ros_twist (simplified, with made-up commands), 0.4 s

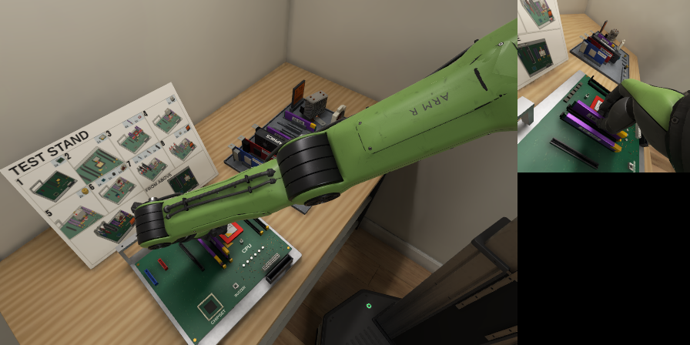R 412 -465 74, 1 2 -100, -96 -27 -1, 1, tips 15 38 124, 23 55 125, 8 54 125, -10 43 56. Base. Camera 482 -114 730, -32 -54 -78, -86 51 0

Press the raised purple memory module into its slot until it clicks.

twist: {linear: {x: -0.004, y: -0.003, z: -0.007}, angular: {x: 0.04, y: 0.02, z: 0.00}}
gripper: {position: 0.000}
thumb: {thumb_x: 0.000, thumb_y: 0.000, thumb_z: 0.000}
index: {index_x: 0.000, index_y: 0.000, index_z: 0.000}
middle: {middle_x: 0.000, middle_y: 0.000, middle_z: 0.000}
ring: {ring_x: 0.000, ring_y: 0.000, ring_z: 0.000}
cmd_vel: {linear: {x: 0.000, y: 0.000}, angular: {z: 0.000}}
